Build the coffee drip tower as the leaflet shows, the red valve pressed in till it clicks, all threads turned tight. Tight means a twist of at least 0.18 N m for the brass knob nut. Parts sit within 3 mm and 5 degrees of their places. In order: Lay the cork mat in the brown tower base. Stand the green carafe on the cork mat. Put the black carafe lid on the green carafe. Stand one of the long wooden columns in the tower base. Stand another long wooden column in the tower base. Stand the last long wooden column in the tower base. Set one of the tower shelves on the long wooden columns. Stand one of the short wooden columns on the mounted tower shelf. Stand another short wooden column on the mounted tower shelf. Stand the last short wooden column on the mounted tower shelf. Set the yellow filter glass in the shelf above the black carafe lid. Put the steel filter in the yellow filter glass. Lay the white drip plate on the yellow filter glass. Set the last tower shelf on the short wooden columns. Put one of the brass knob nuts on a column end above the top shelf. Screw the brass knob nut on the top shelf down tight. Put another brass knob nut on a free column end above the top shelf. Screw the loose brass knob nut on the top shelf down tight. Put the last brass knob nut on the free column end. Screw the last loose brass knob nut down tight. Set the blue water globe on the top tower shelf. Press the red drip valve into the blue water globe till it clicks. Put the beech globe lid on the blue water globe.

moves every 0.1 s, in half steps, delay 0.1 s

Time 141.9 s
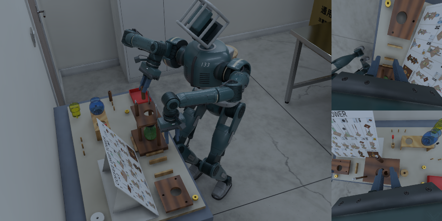C538 R461738591460587471441500581018e443706672 L495763529500600500405500468036e562721560

R566450428500476500500
R562456432499478501500
R548472446497484500500
R532486464499490499500
R517494483500494500500
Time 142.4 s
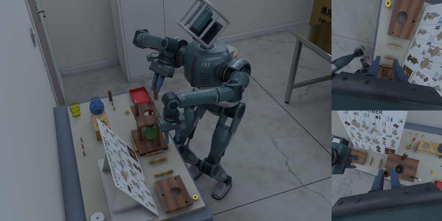C538 R477728574466587464427500568018e459702658 L495763529500600500405500468036e562721560

hold
hold
R497500500
R497502497
R491506489503500497500
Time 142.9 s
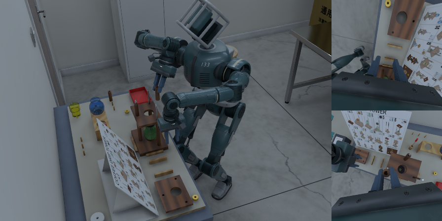C538 R478727573466587463426500567018e462702656 L495763529500600500405500468036e562721560

R483508481506500494500
R484512482504500493500
R491514489503500494500
R496512496
R499510499
